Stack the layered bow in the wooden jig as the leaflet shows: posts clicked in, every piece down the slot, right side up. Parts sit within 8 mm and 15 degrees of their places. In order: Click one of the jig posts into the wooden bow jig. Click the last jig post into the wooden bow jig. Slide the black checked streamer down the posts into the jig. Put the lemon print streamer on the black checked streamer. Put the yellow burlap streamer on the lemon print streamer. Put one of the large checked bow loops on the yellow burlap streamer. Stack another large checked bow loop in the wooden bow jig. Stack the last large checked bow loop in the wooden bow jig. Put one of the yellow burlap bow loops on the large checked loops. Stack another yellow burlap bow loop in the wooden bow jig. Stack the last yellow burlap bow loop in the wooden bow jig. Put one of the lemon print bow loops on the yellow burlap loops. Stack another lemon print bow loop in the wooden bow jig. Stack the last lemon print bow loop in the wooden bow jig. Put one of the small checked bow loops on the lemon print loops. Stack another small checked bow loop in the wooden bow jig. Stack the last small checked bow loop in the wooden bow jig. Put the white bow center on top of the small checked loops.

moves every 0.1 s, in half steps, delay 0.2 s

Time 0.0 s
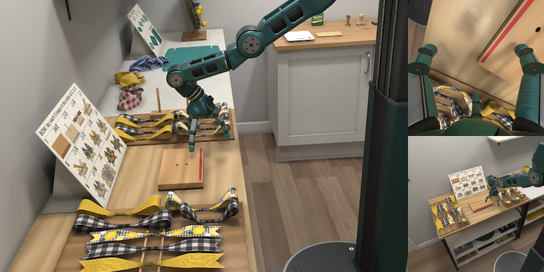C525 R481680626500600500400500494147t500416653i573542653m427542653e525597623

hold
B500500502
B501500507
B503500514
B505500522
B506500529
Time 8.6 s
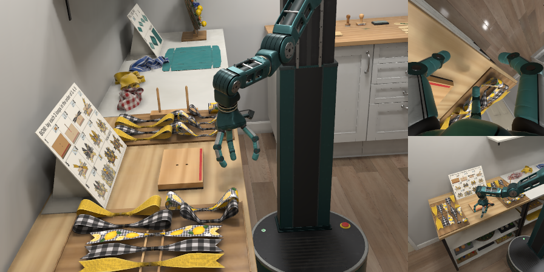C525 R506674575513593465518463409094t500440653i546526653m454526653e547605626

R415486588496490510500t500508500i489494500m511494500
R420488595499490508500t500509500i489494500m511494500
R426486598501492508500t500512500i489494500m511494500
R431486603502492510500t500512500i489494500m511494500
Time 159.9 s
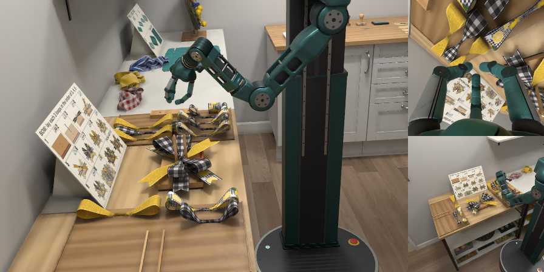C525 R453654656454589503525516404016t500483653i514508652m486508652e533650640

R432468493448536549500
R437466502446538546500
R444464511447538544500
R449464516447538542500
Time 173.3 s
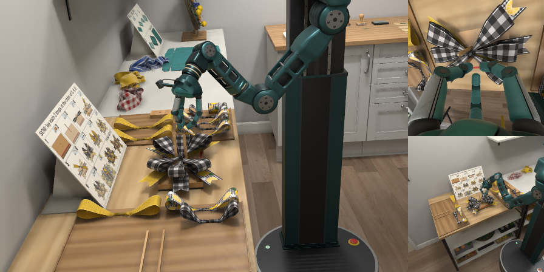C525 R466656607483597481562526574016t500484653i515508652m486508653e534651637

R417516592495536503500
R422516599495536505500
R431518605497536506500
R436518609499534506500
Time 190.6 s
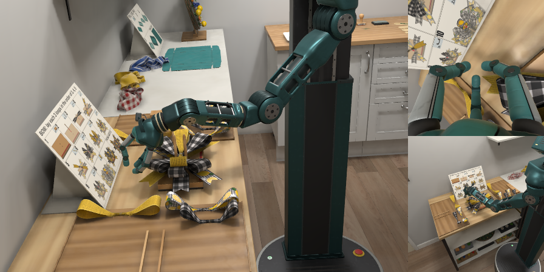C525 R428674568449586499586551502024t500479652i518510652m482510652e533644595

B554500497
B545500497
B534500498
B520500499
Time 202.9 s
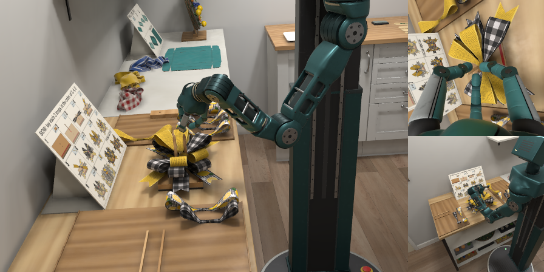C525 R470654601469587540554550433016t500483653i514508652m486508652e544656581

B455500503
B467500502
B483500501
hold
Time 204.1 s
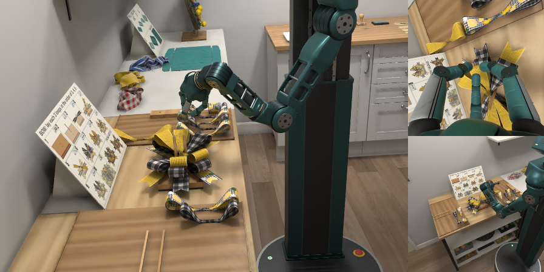C525 R470654624469587539555550433016t500483653i514508652m486508652e545656607

R467504489479504521500
R446506481464508535500
R429504475452512545500
R422496470446514550500
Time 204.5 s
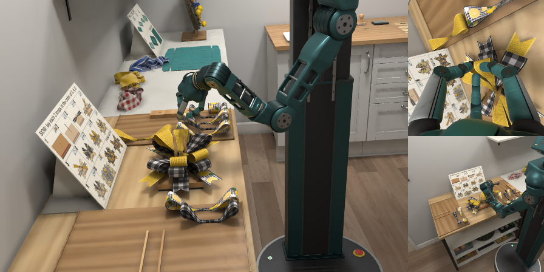C525 R465655622461587531549548427016t500483653i514508652m486508652e544656608

R423490472442516550500t500497500i502501500m497502500
R429482477440518549500t500496500i503502500
R434476482438518547500
R439472488436518547500
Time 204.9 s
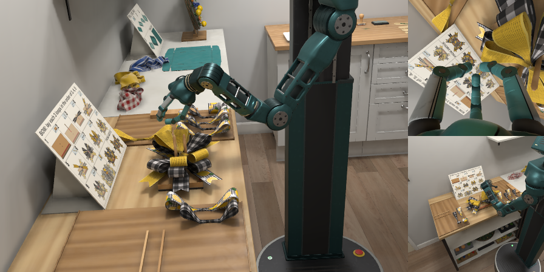C525 R448654615434575503525527407018t500482653i515509652m485509652e542655610

R442468495436520545500
R449464502435522540500
R454462509435522538500
R459462518433522538500
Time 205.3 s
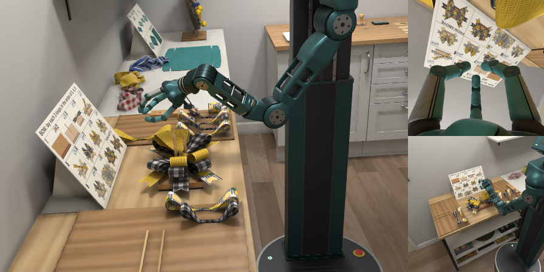C525 R435647612412546486509487401023t500480653i517510652m483510652e541655614

R464462525434522536500
R470464534432524534500
R475468541432526532500
R480472548433526530500
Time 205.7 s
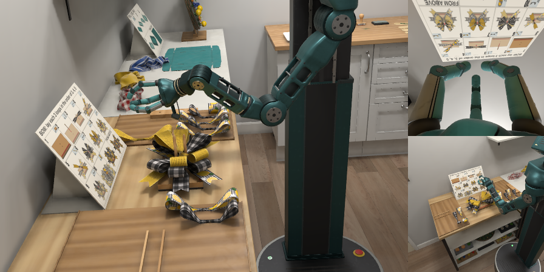C525 R426638616402514487503443418023t500480653i517510652m483510652e539654617

R482476552431526530500
R487482559431526528500
R492490562431526526500
R496498564430528523500
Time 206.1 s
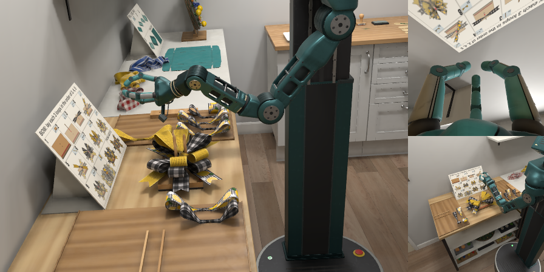C525 R421632627401489506507411455023t500480653i517510652m483510652e538654620

R498504564430528523500
R502510567430528521500
R504518565430528521500
R506526564428528519500
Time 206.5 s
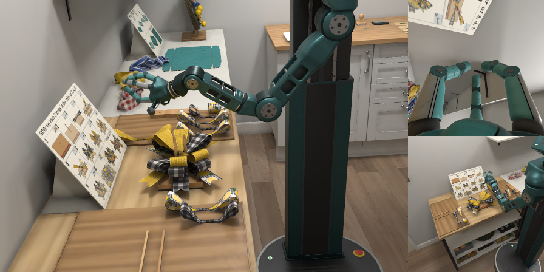C525 R421631642407482533520402502023t500480653i517510652m483510652e537653623

R509532558428528517500
R510538554428528517500
R510542550428528517500
R511548544427528515500
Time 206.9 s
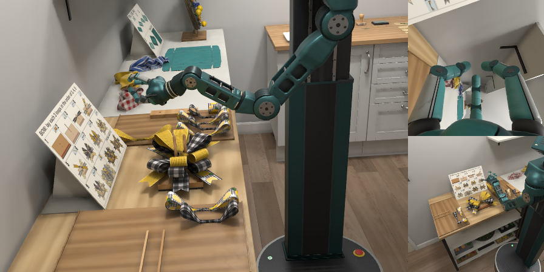C525 R422637656419495558538419545023t500480653i517510652m483510652e536653627

R512550538427528515500
R513554530427528513500
R512554524427528513500
R512554516427528511500
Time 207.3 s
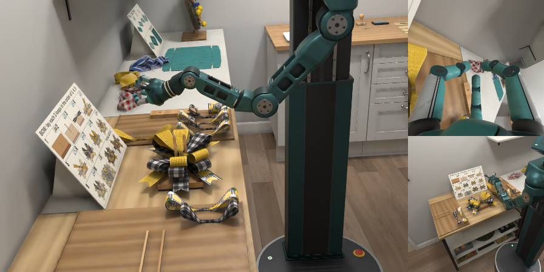C525 R425649665432521570557456569023t500480653i517510652m483510652e536652630

R511554510427528511500
R508550501427526511500
R507546497427526511500
R506540491425526511500
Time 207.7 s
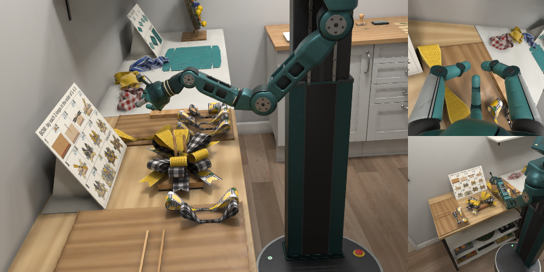C525 R428661668443553563574499568023t500480653i517510652m483510652e535651633

R504538485425526511500
R501530480425526511500
R499524478428524509500
R498514475430522509500
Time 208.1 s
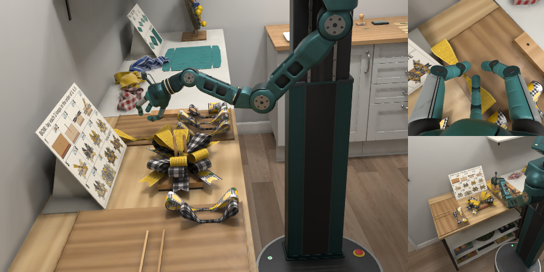C525 R429670665448577537583536542023t500480653i517510652m483510652e535651636

R497510477436520508500
R497504483455514505500
R498500490473508502500
R499498496490504502500
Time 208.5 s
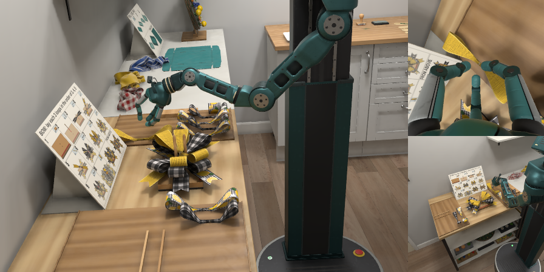C525 R428674659446584505584553506023t500480653i517510652m483510652e536650640

hold
R500500500500500500500
R500500500
R500502500
R500514500500498500500
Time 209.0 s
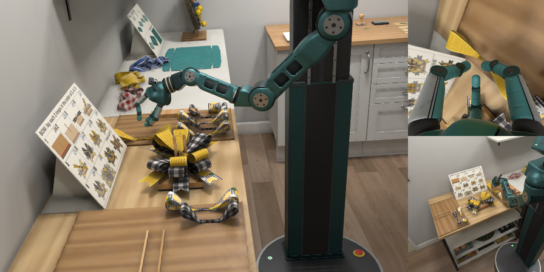C525 R428673658446584500584554500023t500480653i517510652m483510652e536650640

R500528500500496500500
R502546502500494500500
R500560502500494500500
R500554500500496500500
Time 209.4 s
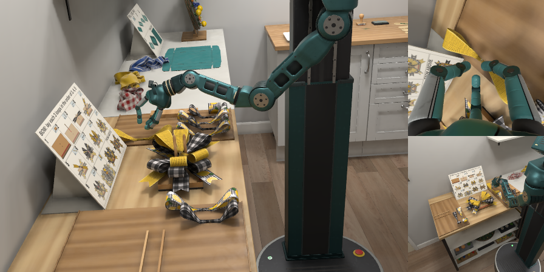C525 R427677658446584499584554502023t500480653i517510652m483510652e536650640

R500538500t500503500i498499500m502499500
R500522500t500505500i496498500m504498500
R502512500t500505500
Rt500505500i496497500m504498500
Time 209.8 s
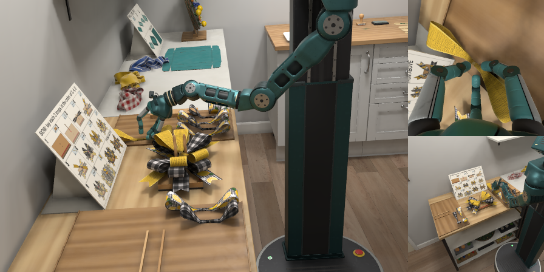C525 R428688658446584498584554504022t500481653i517510652m483510652e537651641

Rt500505500i495497500m504498500
Rt500505500m504498500
Rt500505500i495497500m504497500
Rt500505500i495497500m505497500
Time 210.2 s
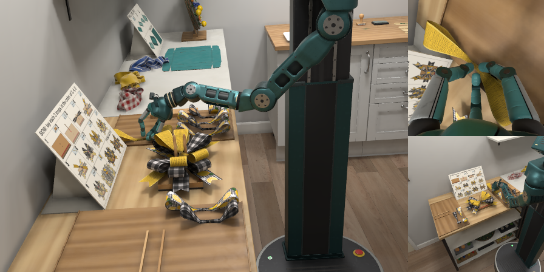C525 R428689658446584498584554504011t500487653i512507653m488507653e537651641

Rt500505500i495497500m505497500
Rt500501499i497498498m503499498
R498504500t500505497i490495494m509495494
Rt500511493i482489487m518490488
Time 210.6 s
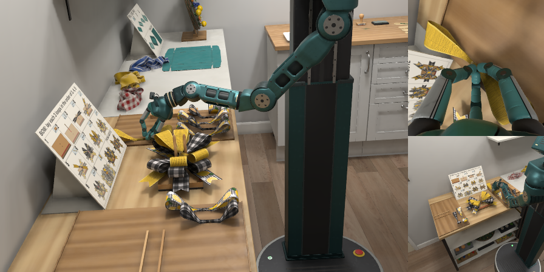C525 R428688658446584498584554504003t500493653i510506654m490506654e537651641

Rt500518488i473485479m526485480
R500502500i472484478m528484479
R500496500t500513491
R500486500t500510493
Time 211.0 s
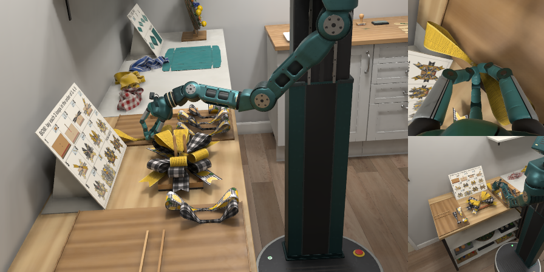C525 R428688658446584498584554504000t500500648i510506653m489506653e537651641

R498470500
R500456500
R500450500
R500450500
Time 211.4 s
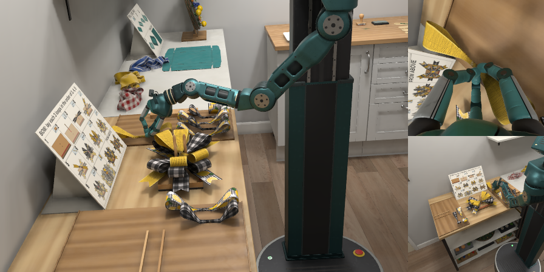C525 R427684658446584498584554504000t500501647i510506654m489506653e537651641

R500450498
R501452496
R501454492500498500500
R502456486498496500500
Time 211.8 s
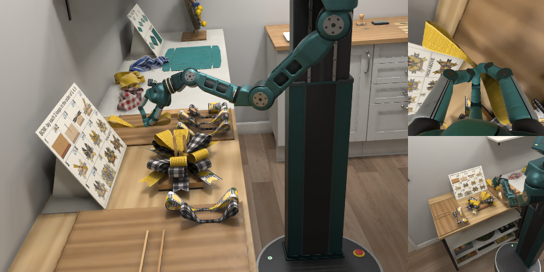C525 R428674658446584498584554504000t500501647i510506654m489506653e536650641

R503458478496492499500
R507462471496490499500
R510468463496488499500
R511472457496486499500
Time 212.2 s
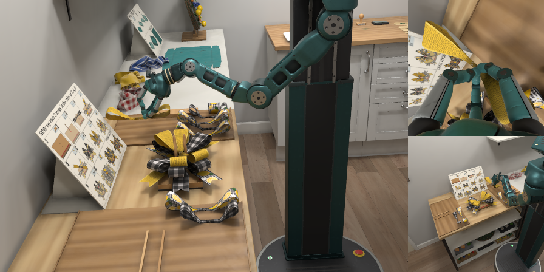C525 R428664654446584494584554506000t500501647i510506654m489506653e534648641

R513474454496484499500
R516474450496484501500
R518476448494482501500
R521476447494482499500
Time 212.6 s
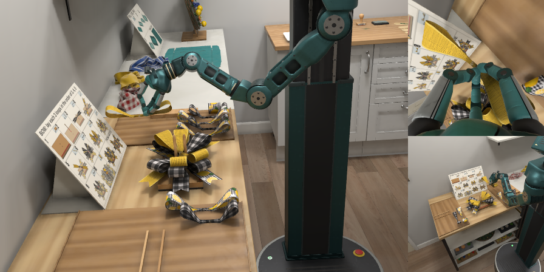C525 R431658645447584487583555513000t500501647i510506654m489506653e533648640

R524474449496482499500
R526474449498480500500
R526474449498480500500
R528476450498480500500
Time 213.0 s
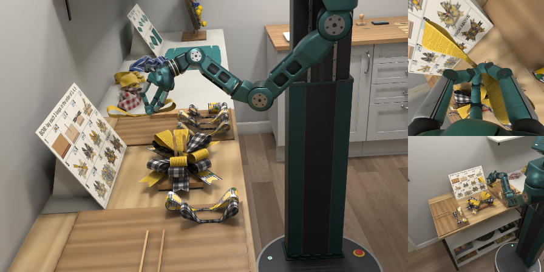C525 R436653634449583477580555522000t500501647i510506654m489506653e534649638

R530478452498480500500
R531478454500480500500
R533478455500480500500
R535480455500480500500
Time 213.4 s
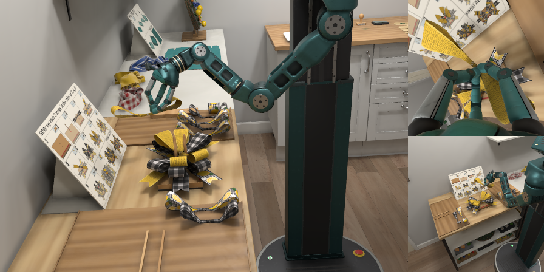C525 R442648623453583469576556533000t500501647i510506654m489506653e534650636

R539480458500480500500
R539480460502478500500
R541482460502478500500
R540484462502480500500
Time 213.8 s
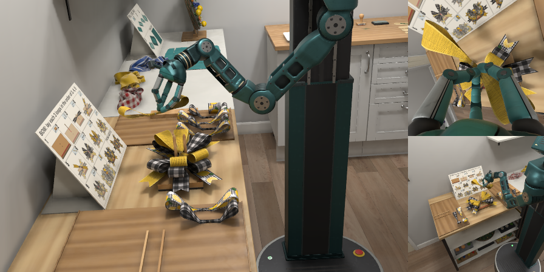C525 R450644614457583464570556544000t500501647i510506654m489506653e535650634

R542488464504480501500
R544494466504478503500
R543512468504480503500
R539532474504482501500
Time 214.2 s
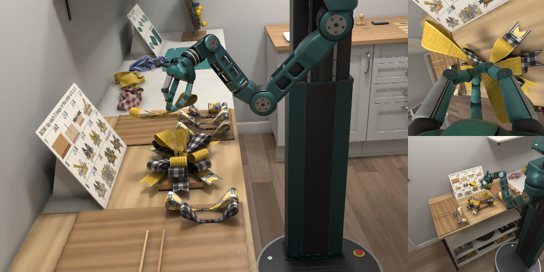C525 R459641605462583460562555556000t500501647i510506654m489506653e535651633

R527546482504488501500
R514552490502492500500
R505542495
R502530498
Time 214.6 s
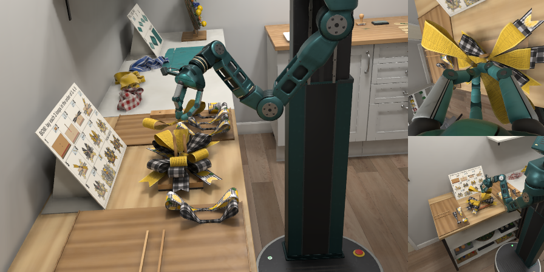C525 R466648601465584458554554564000t500501647i510506654m489506653e540655631

hold
R500504502
R500500502
hold
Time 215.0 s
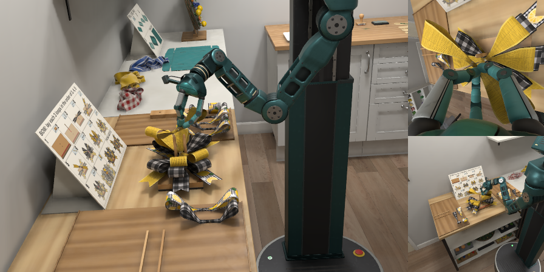C525 R466653600466584458554554565000t500501647i510506654m489506653e544658630

hold
R500506498502500500500
R500512498
R500518498502500500500
R500524500502500500500
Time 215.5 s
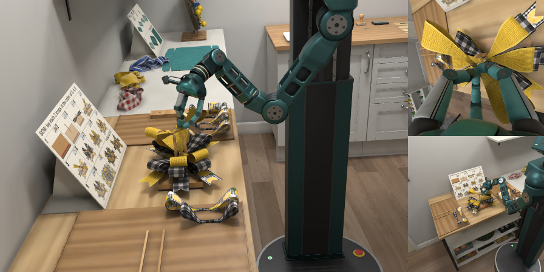C525 R466654600466584458554554565000t500501647i510506654m489506653e544658630

R500534500
R500544500
R500548500
R500548498
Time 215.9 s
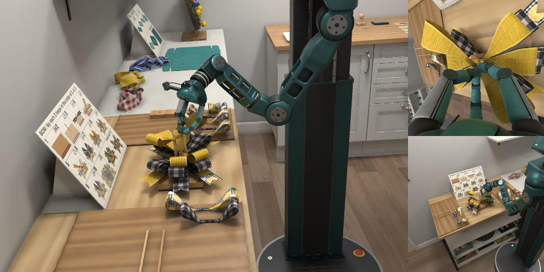C525 R466660600466585459554553565000t500501647i510506654m490506653e547660629

R500540498
R500530498
R500520498
R500512498
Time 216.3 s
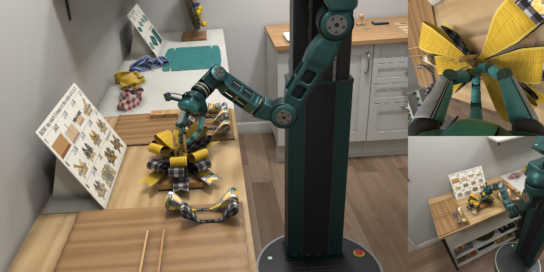C525 R466669600466585459554553565000t500501647i510506654m490506653e552663629

hold
hold
hold
Rt500508495i474485480m525485481
Rt500499499i484491488m515491489
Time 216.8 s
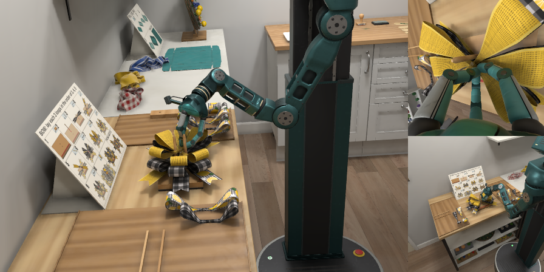C525 R466671600466585459554553565000t500501647i510506654m490506653e553663629

Rt500487504i498499496m502499497
Rt500483505i504502499m496502500
Ri504502499
Ri504503501m495503501
Ri502501501m495503501
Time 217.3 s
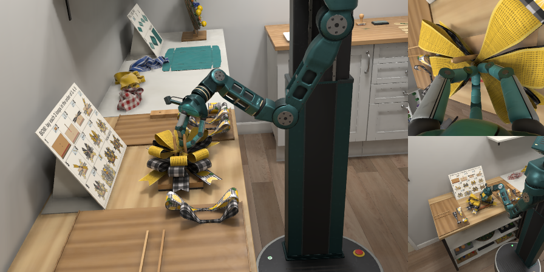C525 R466671600466585459554553566005t500492650i511506652m489506652e553663629

R500500498m495503501
hold
Rm501500500
hold
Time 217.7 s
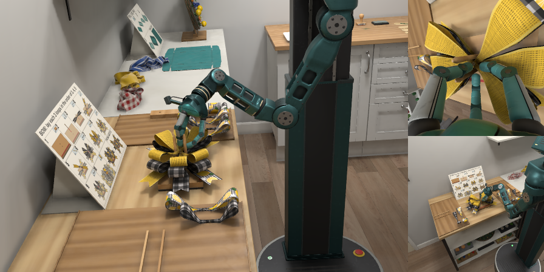C525 R466671600466585459554553565017t500484652i515508653m485509652e553663629

hold
R503486505
R507470507
R510446514
R513428522500502498500
